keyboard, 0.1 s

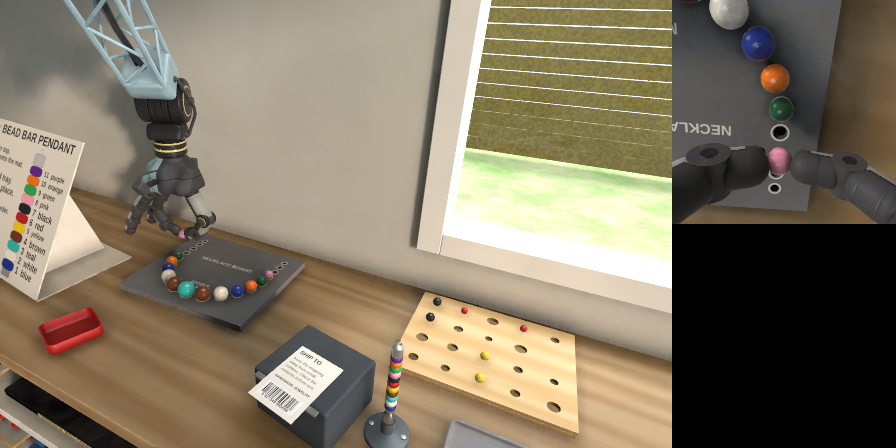R -313 418 769, -1 100 0, -93 -1 37, 12, tips 0 -22 158, 30 111 168, 0 14 160, -30 111 168. Camera 480, 2 44 90, 100 -3 0

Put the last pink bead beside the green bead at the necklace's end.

> a1 f8 w1 x12
